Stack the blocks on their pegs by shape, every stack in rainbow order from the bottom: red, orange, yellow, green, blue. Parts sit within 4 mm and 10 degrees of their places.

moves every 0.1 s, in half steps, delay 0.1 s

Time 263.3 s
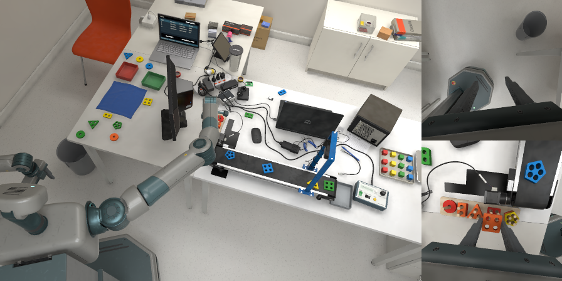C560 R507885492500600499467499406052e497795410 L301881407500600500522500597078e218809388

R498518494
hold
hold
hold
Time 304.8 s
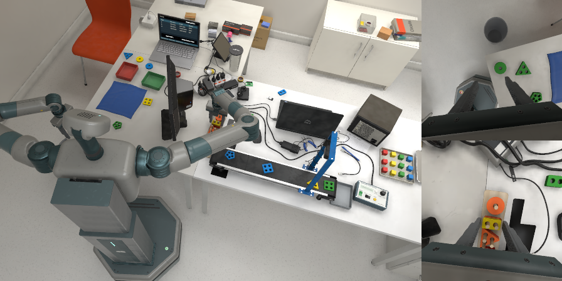C560 R518899519500600502594501466059e549800445 L314881489500600500540500592078e238803452

hold
hold
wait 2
R501480497 L514498510
R501462497 L532500522
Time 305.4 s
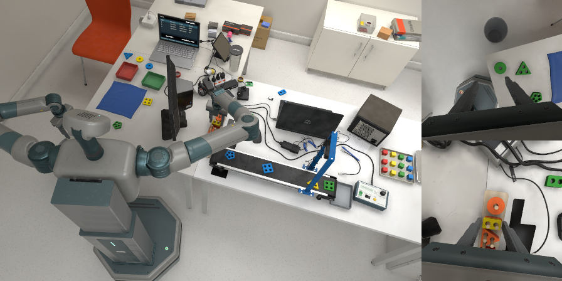C560 R518899519500600502594501466059e549800445 L314881489500600500540500592078e238803452

R499444496 L559500545500498500500
R499434491 L579500560
R498416479 L595498574500496500500e583510610
R499402467500502500524 L603498578500496500500e593508611
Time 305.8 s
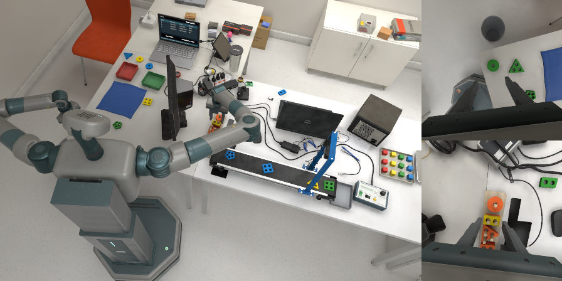C560 R518891519500600502594501466059e550797443 L322881496500600500539500592078e244805463

R499388452 L607498580502494499500e599504605
R497382445 L608498579
R490380442 L607498580503494501500
R482382440497502499500 L607498580503494501500
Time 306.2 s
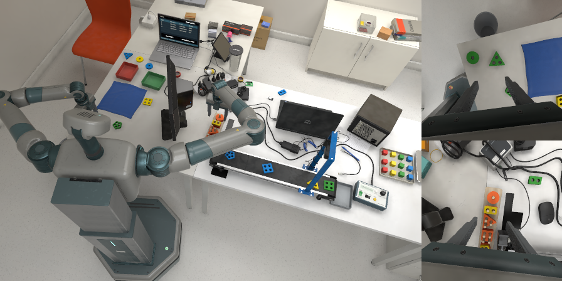C560 R518873512500600503594501466083e554792434 L340881510500600499536501593078e261806482

R469382443 L606500583502494499500
R460384447496504501500 L606500583502494499500
R448384451496504501500 L603498583
R440386453497506499500 L605498581503494501500
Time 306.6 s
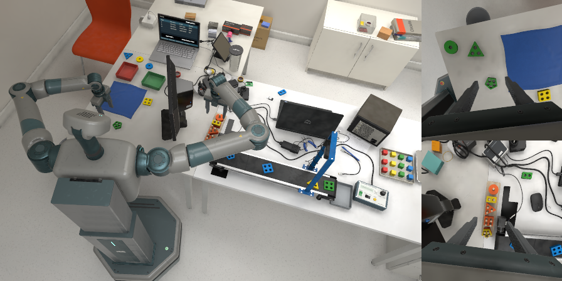C560 R514853502500600502593501464083e556788427 L359882525500600499533501594078e280808496

R432388456498510501500 L605498581
R429390458498512501500 L605498581503494498500
R427392460498514501500e484450530 L603498583503494498500
R426392461497516499500 L604500584
